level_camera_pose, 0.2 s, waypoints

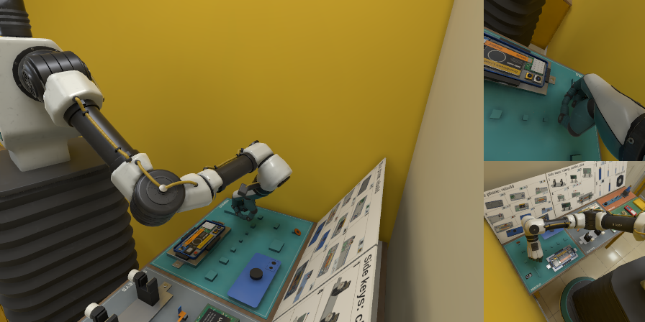R 10 489 719, 0 100 0, -69 0 73, 0, tips 17 39 106, 19 51 107, 7 44 68, -10 41 60, -22 40 54. Base. Camera 521, 0 37 93, 100 -1 0
R503622430500600500431500573000t500500500i500500500m500500500r500500500l500500500 B500500500

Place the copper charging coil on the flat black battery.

R510620428497600499448499585003t500492501i498511501m500499503r500499503l500500503
